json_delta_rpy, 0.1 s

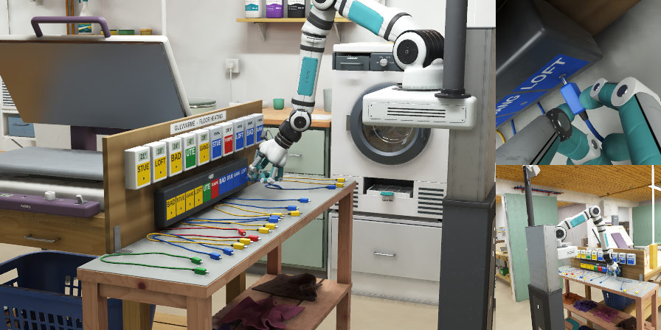R 614 -145 56, 60 9 -79, -80 5 -60, 39, tips 0 28 100, 12 -1 143, 16 22 108, -16 22 108, -12 -1 143. Base. Camera -345 2207 562, 38 -91 -18, -92 -38 0

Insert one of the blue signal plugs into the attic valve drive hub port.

{"arm": {"position": {"x": 2.0, "y": -0.2, "z": 0.4}, "grip": 0.24}}
